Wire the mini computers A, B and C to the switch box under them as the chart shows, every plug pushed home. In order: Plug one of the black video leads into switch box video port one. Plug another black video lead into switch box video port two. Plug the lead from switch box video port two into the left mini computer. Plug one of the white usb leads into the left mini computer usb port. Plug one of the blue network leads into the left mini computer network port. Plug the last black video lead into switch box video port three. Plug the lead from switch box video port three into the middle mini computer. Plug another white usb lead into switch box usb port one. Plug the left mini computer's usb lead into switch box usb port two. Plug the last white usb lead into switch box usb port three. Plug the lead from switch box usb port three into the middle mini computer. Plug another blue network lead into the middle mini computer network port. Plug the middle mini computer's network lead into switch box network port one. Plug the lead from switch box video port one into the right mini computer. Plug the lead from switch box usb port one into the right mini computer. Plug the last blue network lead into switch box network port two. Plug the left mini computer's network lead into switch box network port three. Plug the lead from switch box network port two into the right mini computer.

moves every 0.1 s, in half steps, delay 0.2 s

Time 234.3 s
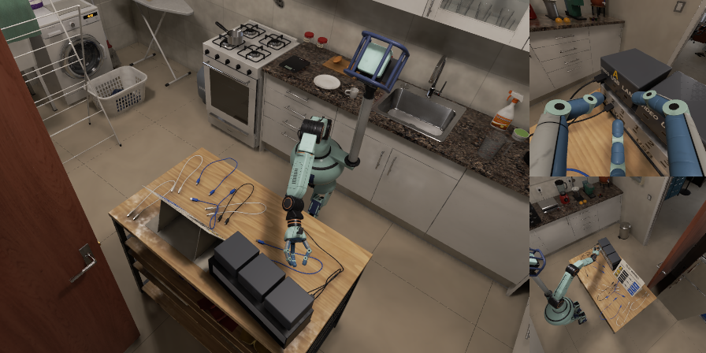C547 R557850450504540408408537512046t500469647i527515646m473516646e574777578

hold
hold
hold
R487492516501502502500
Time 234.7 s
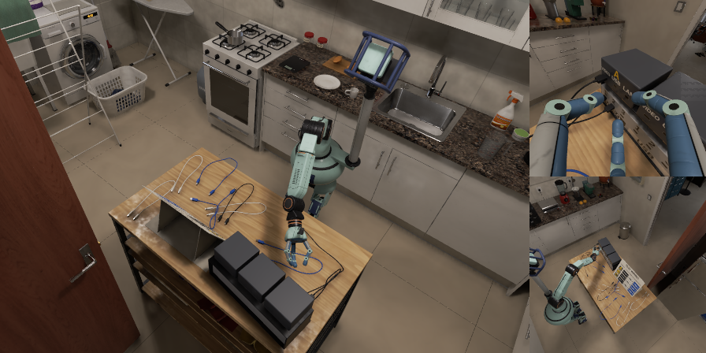C547 R557850450504540408408537512046t500469647i527515646m473516646e574777577

R471486537503504500500
R452488558504504502500
R439498568508504504500
R433504573508506504500
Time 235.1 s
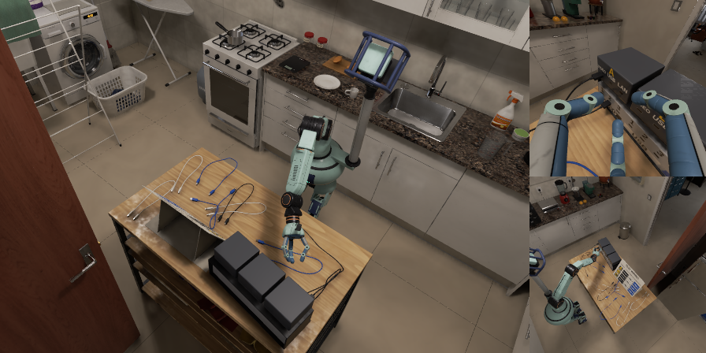C547 R554849453503541409408536514046t500469647i527515646m473516646e574774580

R432508574508506504500
R432510574508506504500
R432510574508504504500
R430512573508506504500
